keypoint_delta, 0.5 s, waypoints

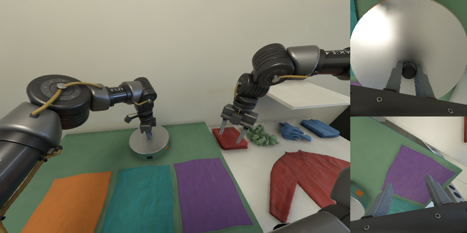R 225 354 336, -12 98 -13, 75 0 -66, 61. L -141 471 449, 0 100 0, -6 0 100, 23. Base. Head -14 37. Camera 1398, 0 60 80, 100 0 0

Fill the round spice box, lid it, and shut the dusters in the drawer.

R500501502499500500499500500 L501503500501501476499500521 B500500500
